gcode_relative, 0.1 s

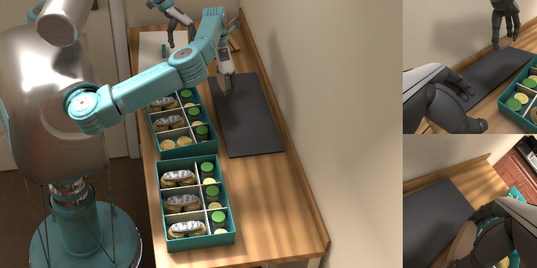R 558 -136 167, 2 19 -98, -13 -97 -19, 80, tips 15 1 125, 21 95 126, 4 96 125. L 513 101 174, -24 -35 -90, -84 54 2, 44, tips 15 -17 124, 21 -76 125, 4 -76 126. Base. Camera -163 -1390 1386, 32 62 -71, 89 -45 0

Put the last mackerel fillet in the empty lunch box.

T1 G91 G1 X3.2 Y1.6 Z1.4 A4.2 B-0.4 C-0.2 S64.9
T2 G91 G1 X8.7 Y-4.7 Z1.5 A-2.9 B2.0 C0.5 S43.8
